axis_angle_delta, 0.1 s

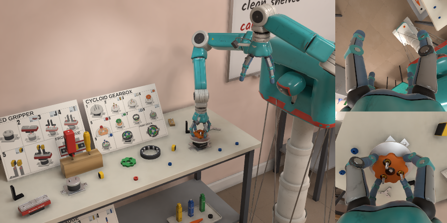R 291 -412 81, 0 0 -100, -3 -100 0, 71, tips 0 -43 123, 41 0 123, 0 41 123, -41 0 123. L 409 92 607, 0 0 -100, 0 -100 0, 126, tips 0 73 123, 73 0 123, 0 -73 123, -73 0 123. Base. Camera 1378 1093 1151, -45 -77 -45, -86 51 -1

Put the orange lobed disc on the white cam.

right position: -0.1 0.0 -0.3; gripper: 5.6; thumb: 0.0 1.0 -0.1; index: -1.5 -0.2 -0.3; middle: 0.5 -1.1 -0.2; ring: 0.5 -0.2 -0.1
left position: 0.0 0.0 0.0
base: 0.0 0.0 0.0
